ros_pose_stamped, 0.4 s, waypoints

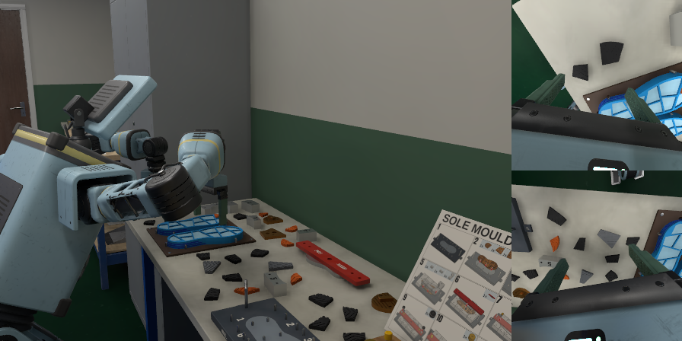R 335 -379 170, 0 0 -100, 0 100 0, 110. L 468 131 81, 1 -1 -100, 63 -78 1, 110. Base. Camera -440 -1463 584, 64 74 -21, 75 -66 -1
right_pose: {position: {x: 0.3352, y: -0.3788, z: 0.1703}, orientation: {x: 0.000, y: 1.000, z: 0.001, w: 0.001}}
right_gripper: {position: 0.1100}
left_pose: {position: {x: 0.4679, y: 0.1312, z: 0.0813}, orientation: {x: 0.943, y: 0.333, z: 0.003, w: 0.007}}
left_gripper: {position: 0.1100}
base: {forward: 0.0000, left: 0.0000, turn_left: 0.000}

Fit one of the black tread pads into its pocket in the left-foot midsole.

right_pose: {position: {x: 0.3354, y: -0.3787, z: 0.1701}, orientation: {x: 0.000, y: 1.000, z: 0.000, w: 0.001}}
left_pose: {position: {x: 0.4399, y: 0.1584, z: 0.0477}, orientation: {x: 0.920, y: 0.391, z: -0.001, w: 0.002}}
